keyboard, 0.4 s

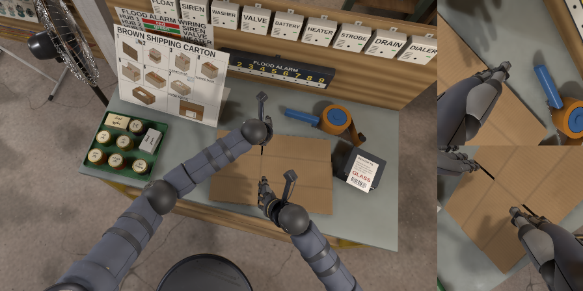R 67 852 191, -85 43 31, 51 80 31, 28, tips 56 104 74, 26 141 100, 4 153 102, -18 145 97, -40 123 85. L 224 852 395, 90 43 9, 42 -80 -43, 28, tips 56 -104 74, 26 -140 101, 4 -154 102, -18 -145 97, -39 -121 87. Base. Camera 992, -1 93 37, 100 1 0

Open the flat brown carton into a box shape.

R> d1 f31 L> f31 s1
